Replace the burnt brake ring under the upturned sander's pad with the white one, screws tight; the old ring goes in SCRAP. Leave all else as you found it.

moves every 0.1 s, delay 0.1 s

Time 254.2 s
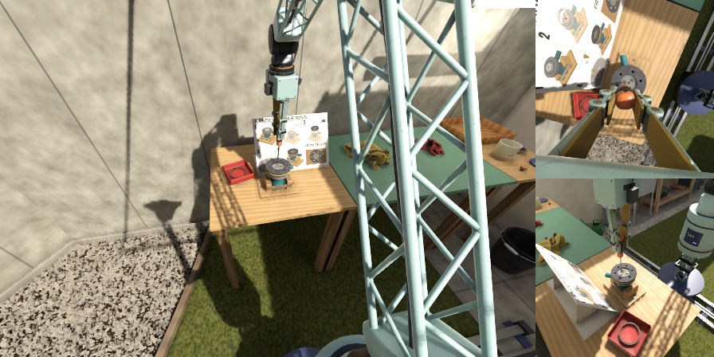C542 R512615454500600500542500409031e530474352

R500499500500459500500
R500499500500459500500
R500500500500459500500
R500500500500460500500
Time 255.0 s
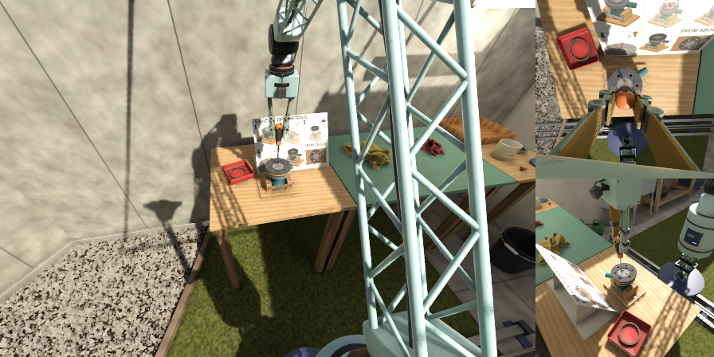C542 R512615454500600500600500508031e530475352

R500500500500459500500
R500499500500459500500
R499500500500459500500
R499500500500459500500
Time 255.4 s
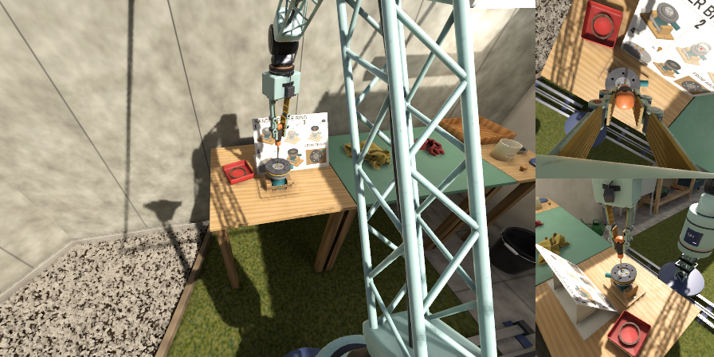C542 R512615454500600500577500564031e530475353

R500500499501459500500
R501499499501459500500
R500499500500460500500
R500500500500459500500
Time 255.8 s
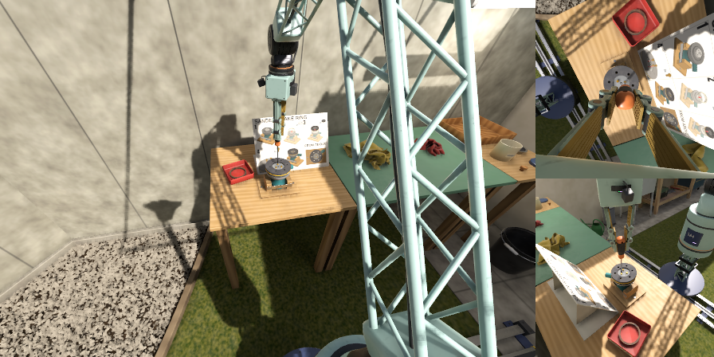C542 R512615454500600500526500597031e530474352

R500500499500459500500
R500499500500459500500
R500500500500459500500
R501501500500470500500
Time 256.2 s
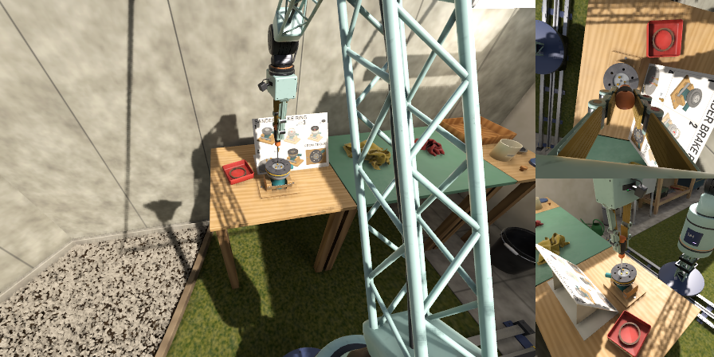C542 R511615454500600500466500594031e530474352

R501500500500486500500
R500499500
hold
R500499500500500500500
